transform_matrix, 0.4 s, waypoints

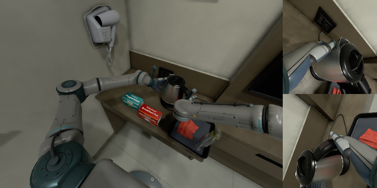R 617 29 151, 77 58 -26, 35 -73 -59, 27, tips 58 103 74, 27 140 93, 4 150 97, -19 142 92, -39 118 83. L 652 113 136, 13 -94 -33, -77 -31 56, 32, tips 68 -88 86, 32 -130 103, 6 -140 107, -21 -132 102, -46 -111 90. Camera 122 37 627, 59 32 -74, 47 -88 0
right matrix: 0.533 0.348 0.771 0.617 -0.363 -0.729 0.580 0.029 0.764 -0.589 -0.262 0.151; gripper: 0.027; thumb: 0.058 0.103 0.074; index: 0.027 0.140 0.093; middle: 0.004 0.150 0.097; ring: -0.019 0.142 0.092; little: -0.039 0.118 0.083
left matrix: 0.625 -0.769 0.135 0.652 -0.175 -0.306 -0.936 0.113 0.761 0.561 -0.326 0.136; gripper: 0.032; thumb: 0.068 -0.088 0.086; index: 0.032 -0.130 0.103; middle: 0.006 -0.140 0.107; ring: -0.021 -0.132 0.102; little: -0.046 -0.111 0.090

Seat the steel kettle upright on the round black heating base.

right matrix: 0.529 0.377 0.760 0.616 -0.358 -0.713 0.603 0.030 0.769 -0.591 -0.243 0.158; thumb: 0.053 0.103 0.076; index: 0.027 0.140 0.092; middle: 0.004 0.149 0.097; ring: -0.013 0.128 0.105; little: -0.039 0.119 0.082
left matrix: 0.607 -0.788 0.103 0.641 -0.196 -0.275 -0.941 0.089 0.770 0.551 -0.321 0.139; gripper: 0.053; thumb: 0.082 -0.065 0.094; index: 0.032 -0.129 0.103; middle: 0.005 -0.138 0.109; ring: -0.024 -0.122 0.109
